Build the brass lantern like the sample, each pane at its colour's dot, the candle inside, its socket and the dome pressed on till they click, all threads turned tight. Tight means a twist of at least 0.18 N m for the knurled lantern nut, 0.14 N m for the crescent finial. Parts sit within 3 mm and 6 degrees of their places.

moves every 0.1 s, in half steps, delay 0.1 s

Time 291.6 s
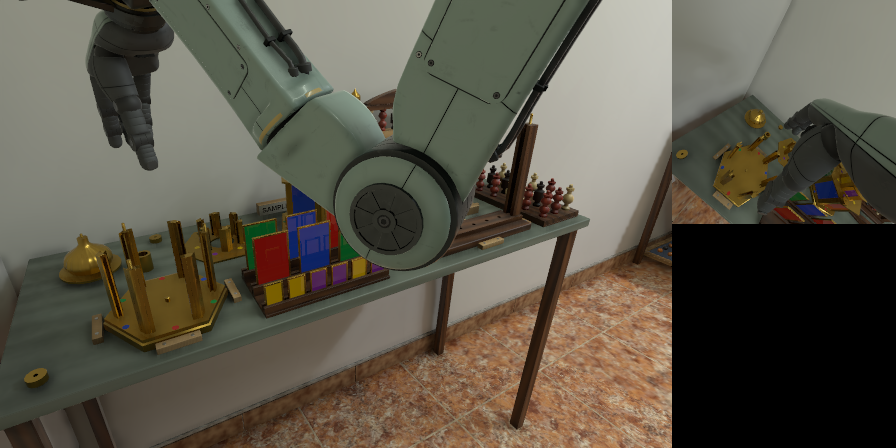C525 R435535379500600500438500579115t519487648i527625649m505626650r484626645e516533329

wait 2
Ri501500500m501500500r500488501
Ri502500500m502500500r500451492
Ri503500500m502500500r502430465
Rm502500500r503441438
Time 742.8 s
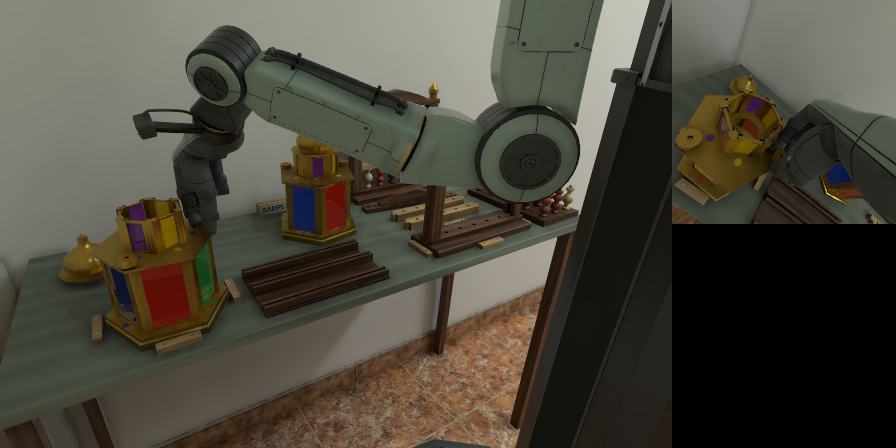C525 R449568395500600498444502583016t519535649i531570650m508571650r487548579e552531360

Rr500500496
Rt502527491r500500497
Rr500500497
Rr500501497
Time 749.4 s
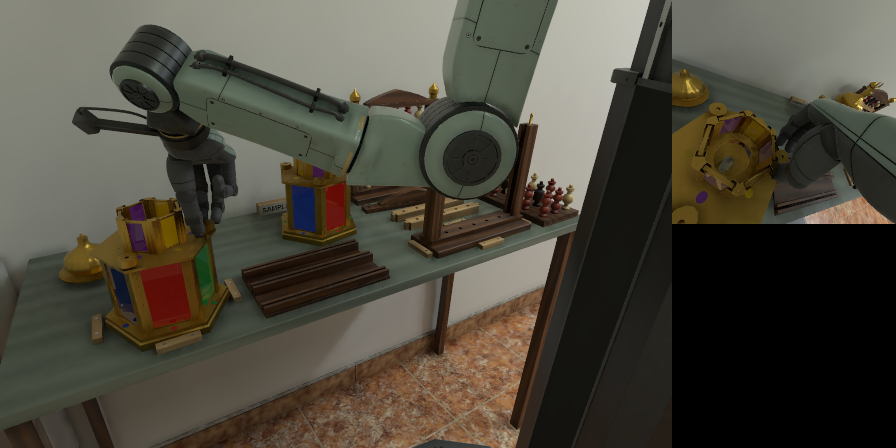C525 R448568395500600499502501600030t521530648i530580650m508579650r487550577e536531361

Rt499502500
Rr500500501
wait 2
R500498500500488500500
R501498497500474500500
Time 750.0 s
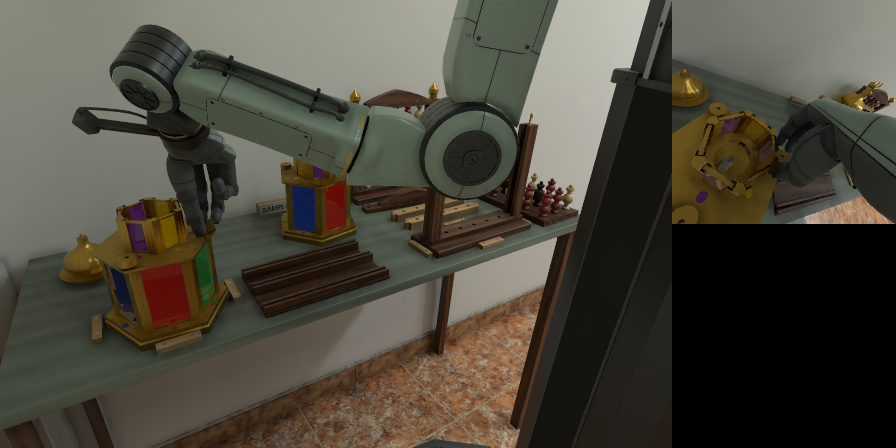C525 R448568395500600499502501600028t520533649i531580650m508579650r487548580e536531361

R502498499500468500500
R502496499500468500500
R502498499500468500500
R500500500500468500500
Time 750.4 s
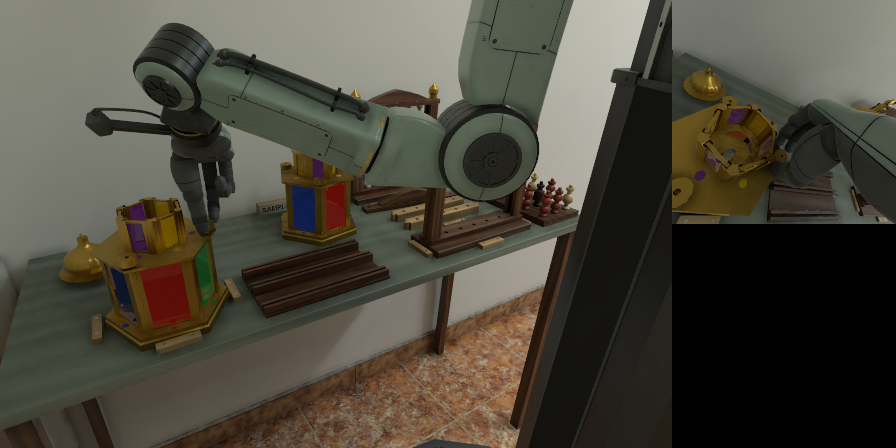C525 R449568395500600499480501598027t520533648i531580650m508579650r487548580e542531361

R500502500500468500500
R500500500501468502500
R502502499499468503500
R502502499498470501500
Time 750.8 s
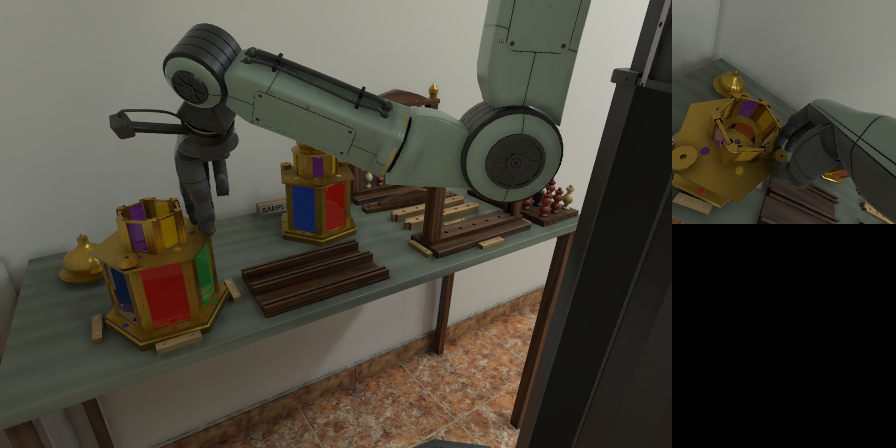C525 R449568395501600499456501590027t520533648i531580650m508579650r487548580e548531361

R500502500500482500500
hold
hold
R500500500500500500500t500501500i500498500m500498500
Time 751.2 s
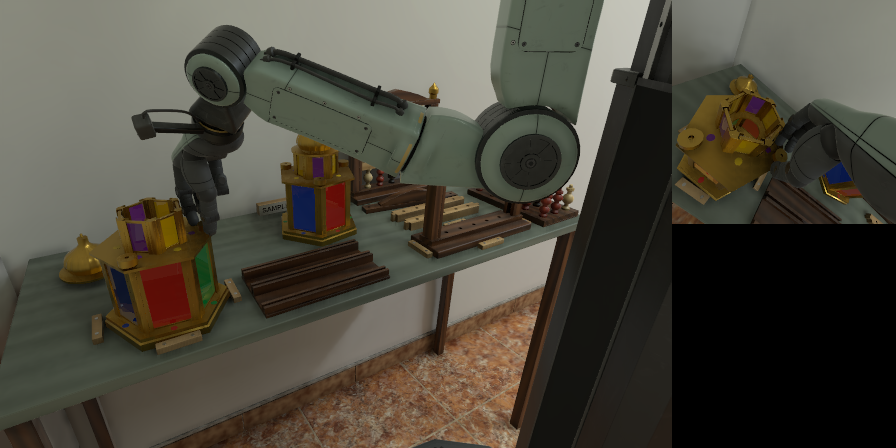C525 R449568395501600499444501583027t520533648i531580650m508579650r487548580e552531360

Rt500504500i500494500m500495500
hold
Rt500499500i500494500m500495500
Ri500494500m500495500
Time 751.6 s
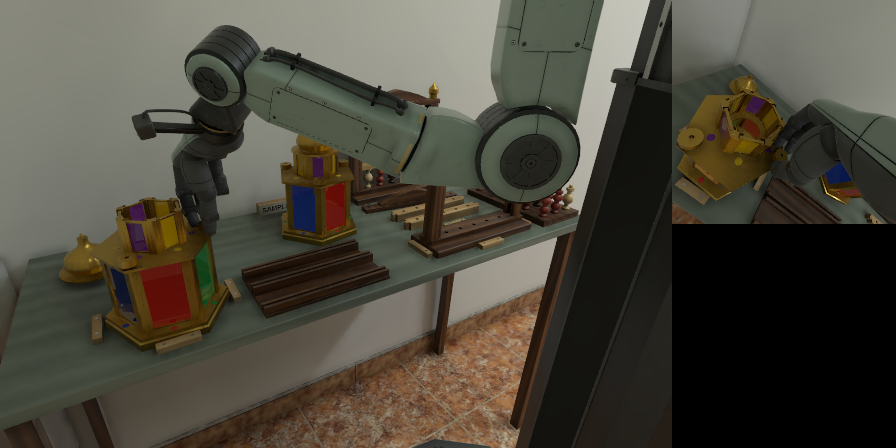C525 R449568395501600499444501583021t520534649i531575650m508575650r487548580e552531360

Rt500499500i500494500m500495500
Rt500502500i499498500m500499500
Rt501516496i498494497m500494497r500500498
Rt503529490i497488494m499488493r500500496
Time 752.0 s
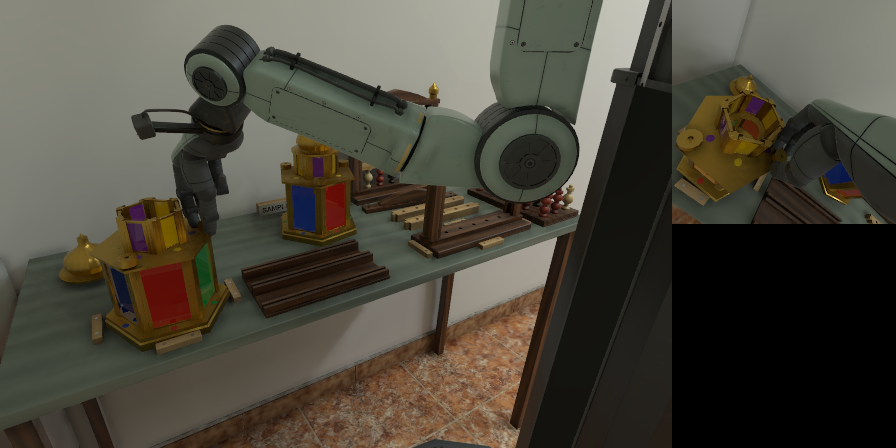C525 R449568395500600499444501583019t519533649i531570651m508571650r487548580e551531360

Rt504537485i497482492m499483491
Rr500500496
Ri497482493r500500497
Rt502529490i497486495m499486494r500500497
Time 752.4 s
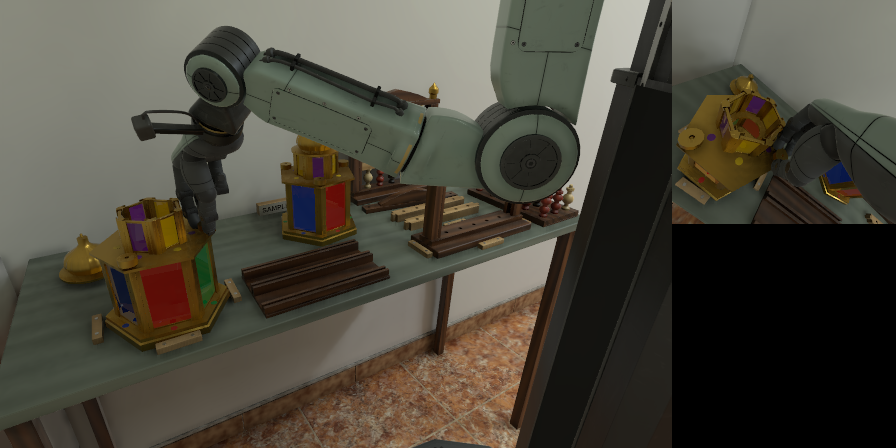C525 R449568395501600499444501583015t520537648i531570649m508571649r487549576e552531360

Rt502524492i497488496m499488495r500501497
Rr500501497
R500500500500502500500r500501497
R500500500500506500500
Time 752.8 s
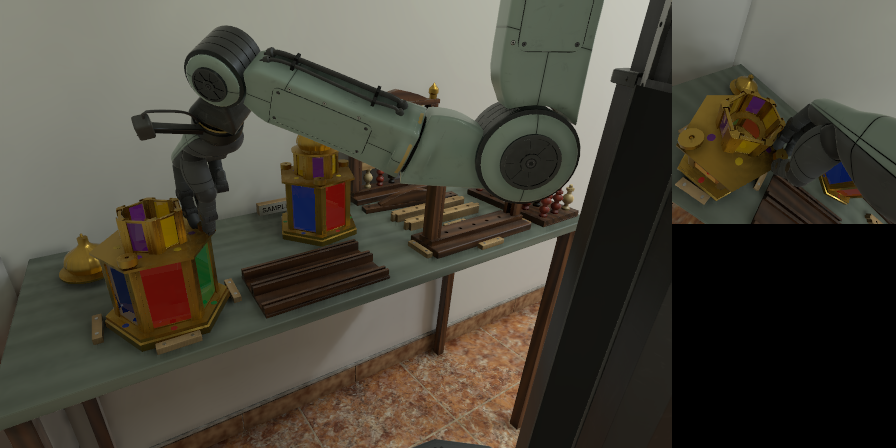C525 R449568395501600499444501583015t520536648i532570650m508571650r487549571e552531360

R500500500500508500500r500501497
R500500500500508500500
R501500502500508500500
R501500502500508500500r500501499
